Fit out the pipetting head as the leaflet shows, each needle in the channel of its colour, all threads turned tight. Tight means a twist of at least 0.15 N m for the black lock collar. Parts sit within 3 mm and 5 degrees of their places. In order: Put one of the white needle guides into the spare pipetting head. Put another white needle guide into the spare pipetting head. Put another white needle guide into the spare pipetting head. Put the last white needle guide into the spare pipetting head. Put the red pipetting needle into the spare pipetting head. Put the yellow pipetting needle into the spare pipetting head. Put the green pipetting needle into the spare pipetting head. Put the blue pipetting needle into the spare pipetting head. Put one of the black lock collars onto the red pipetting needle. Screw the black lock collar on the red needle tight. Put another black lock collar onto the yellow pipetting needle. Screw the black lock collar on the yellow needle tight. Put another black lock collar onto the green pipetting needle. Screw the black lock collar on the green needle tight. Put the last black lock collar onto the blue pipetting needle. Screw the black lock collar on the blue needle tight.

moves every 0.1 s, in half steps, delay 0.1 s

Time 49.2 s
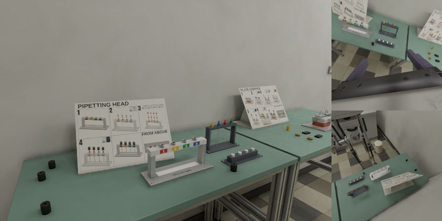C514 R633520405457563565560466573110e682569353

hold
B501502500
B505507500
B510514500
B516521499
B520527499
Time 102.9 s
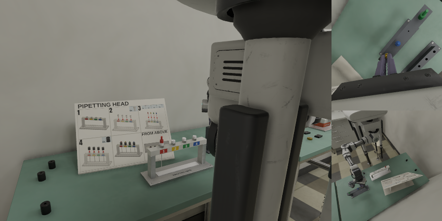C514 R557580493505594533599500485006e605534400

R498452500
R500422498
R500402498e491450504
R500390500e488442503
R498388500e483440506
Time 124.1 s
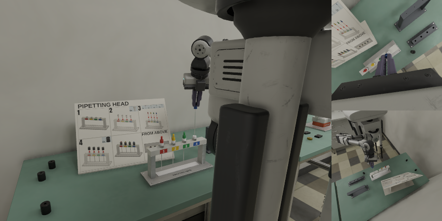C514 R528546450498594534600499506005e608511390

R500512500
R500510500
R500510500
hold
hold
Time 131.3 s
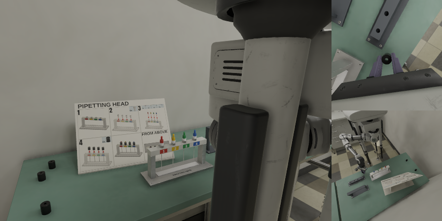C514 R570604443509596528594500467025e624534360

R451410484500486500500
R434418482500484500500
R418428480500482500500
R409436477498480500500
R405444476498478500500e475462555
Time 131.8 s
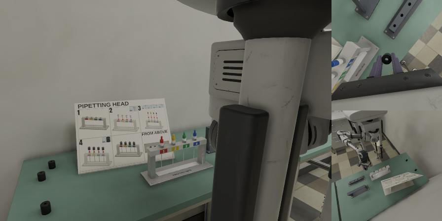C514 R555583438506595529598500480025e622521363

R405450476500478500500e472462558
R403454477500478500500e469464562
R399456478500478502500e462468568
R398456482500476502500e455468572
R397456486500474500500e448470577
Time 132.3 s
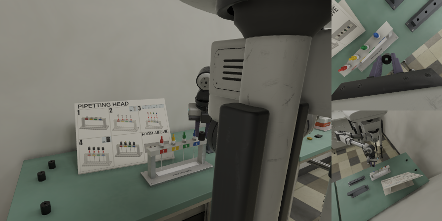C514 R530570432500595530600500499025e614512378

R396458493498472500500e440472579
R393460499498468500500e436482582
R395468505500464502500e432518591
R399478508500464502500e435524584
R417500504500468502500e445520564
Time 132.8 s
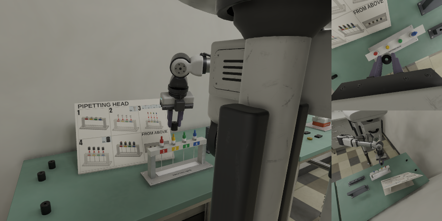C514 R503561432492596528596500527025e599508399

R441518501500474500500
R473532498500484500500
R498534498500492500500
R506524499
hold
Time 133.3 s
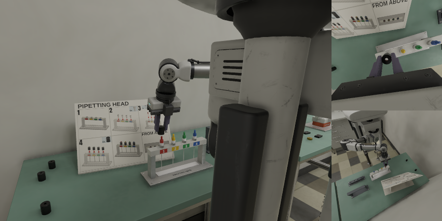C514 R494566432488596526591500542025e591512409

hold
hold
R502502500
R502506500
R502510500
R500512500
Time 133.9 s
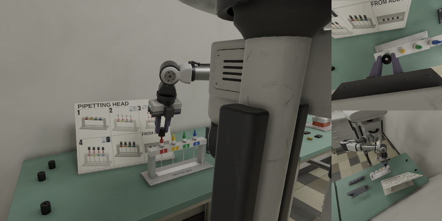C514 R494567432488596526591500542025e591514409

R500512500
R500512500
R500510500
R500510500
R500510500
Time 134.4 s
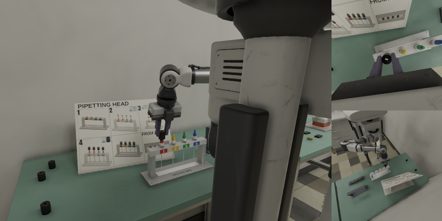C514 R494570432488596526591500542025e591515409

R500512500
R500512500
R500512500
R500510500
R500510500e502500500
